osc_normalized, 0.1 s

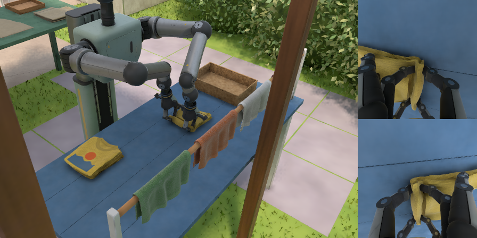R 377 100 802, 12 15 -98, -1 99 15, 9, tips 0 -15 143, 23 88 140, 0 11 144, -23 90 139. L 503 98 802, -4 16 -99, 1 -99 -16, 7, tips 0 16 143, 23 -91 139, 0 -8 142, -23 -90 139. Base. Camera 1269 -1040 1908, -47 64 -61, 79 61 3

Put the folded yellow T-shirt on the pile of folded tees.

[-0.001, 0.004, 0.002, 0.000, 0.000, 0.000, 1.00, 0.000, 0.011, -0.004, 0.000, 0.000, 0.000, 0.000, -0.017, -0.010, 0.000, -0.024, 0.011, -0.004, 0.004, -0.001, 0.000, 0.000, 0.000, 1.00, 0.000, 0.000, 0.000, 0.000, 0.015, 0.008, 0.000, 0.000, 0.000, 0.000, 0.006, 0.006, 0.000, 0.000, 0.000]
